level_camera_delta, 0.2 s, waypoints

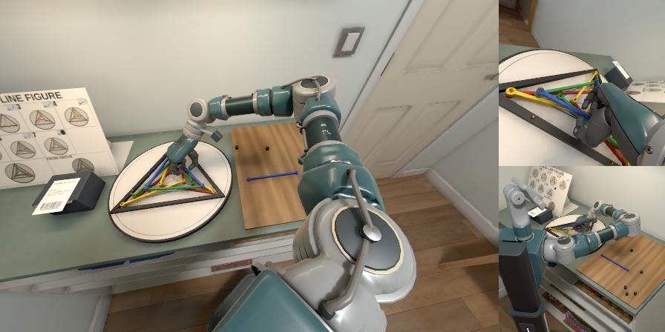R -226 480 359, -7 99 -9, -74 -11 -66, 6, tips 17 32 107, 18 63 107, 6 43 73, -10 40 64, -21 38 58. Base. Head -45 51. Camera 518, 0 78 62, 100 0 0

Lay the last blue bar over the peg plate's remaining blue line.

R500500500500500500501t500500500i500500500m500500500r500500502l500501501 B500500500 E501500
